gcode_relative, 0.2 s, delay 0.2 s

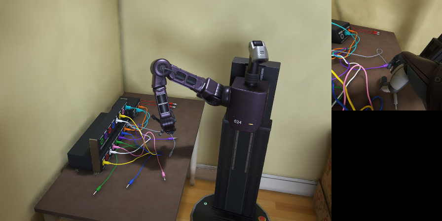R 134 -419 108, -12 -45 -89, -97 25 0, 14, tips 14 21 91, 14 58 91, 5 36 62, -8 33 56, -18 33 50. Base. Camera 1501 97 1054, -82 -30 -48, -35 94 1

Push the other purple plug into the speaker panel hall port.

G91 G1 X-5.4 Y-1.7 Z-0.9 A0.1 B0.0 C-7.9 S13.9
